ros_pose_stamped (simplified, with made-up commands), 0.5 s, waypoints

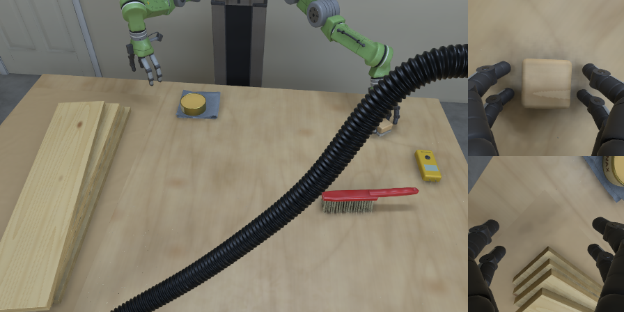R 568 -290 993, 1 0 -100, 68 74 1, 109, tips 18 -63 146, 18 62 146, -18 63 146, -18 -62 146. L 650 599 891, 33 24 -92, 59 -81 0, 84, tips 18 50 147, 18 -49 147, -18 -49 147, -18 49 147. Camera 1725 173 1784, -69 -8 -72, -11 99 0
right_pose: {position: {x: 0.5681, y: -0.2895, z: 0.9933}, orientation: {x: 0.363, y: 0.932, z: 0.002, w: 0.003}}
right_gripper: {position: 0.1088}
right_thumb: {thumb_x: 0.0185, thumb_y: -0.0626, thumb_z: 0.1465}
right_index: {index_x: 0.0184, index_y: 0.0623, index_z: 0.1463}
right_middle: {middle_x: -0.0184, middle_y: 0.0625, middle_z: 0.1464}
right_ring: {ring_x: -0.0184, ring_y: -0.0621, ring_z: 0.1464}
left_pose: {position: {x: 0.6504, y: 0.5988, z: 0.8913}, orientation: {x: -0.931, y: -0.302, z: -0.196, w: 0.064}}
left_gripper: {position: 0.0836}
left_thumb: {thumb_x: 0.0182, thumb_y: 0.0502, thumb_z: 0.1469}
left_index: {index_x: 0.0184, index_y: -0.0494, index_z: 0.1467}
left_middle: {middle_x: -0.0184, middle_y: -0.0494, middle_z: 0.1466}
left_ring: {ring_x: -0.0184, ring_y: 0.0495, ring_z: 0.1469}

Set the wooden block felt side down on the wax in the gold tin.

right_pose: {position: {x: 0.5502, y: -0.3747, z: 1.0114}, orientation: {x: 0.364, y: 0.932, z: -0.001, w: 0.002}}
right_gripper: {position: 0.1090}
right_thumb: {thumb_x: 0.0185, thumb_y: -0.0633, thumb_z: 0.1464}
right_middle: {middle_x: -0.0184, middle_y: 0.0632, middle_z: 0.1462}
right_ring: {ring_x: -0.0184, ring_y: -0.0626, ring_z: 0.1463}
left_pose: {position: {x: 0.6499, y: 0.5983, z: 0.8921}, orientation: {x: -0.931, y: -0.301, z: -0.195, w: 0.064}}
left_gripper: {position: 0.0840}
left_thumb: {thumb_x: 0.0182, thumb_y: 0.0505, thumb_z: 0.1466}
left_index: {index_x: 0.0184, index_y: -0.0498, index_z: 0.1467}
left_middle: {middle_x: -0.0184, middle_y: -0.0498, middle_z: 0.1466}
left_ring: {ring_x: -0.0184, ring_y: 0.0498, ring_z: 0.1469}
